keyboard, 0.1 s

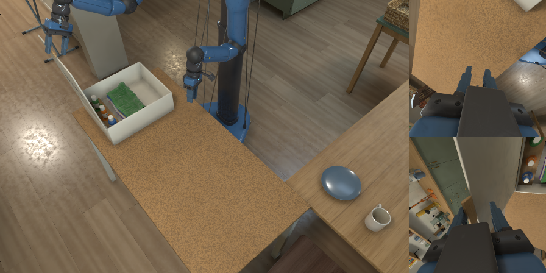R -644 865 1093, -33 83 -45, 65 54 53, 55. L -87 1136 1068, -11 97 -24, 42 26 87, 30. Base. Camera 1408, -2 81 59, 100 2 0

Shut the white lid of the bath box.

R> d4 w4 x1
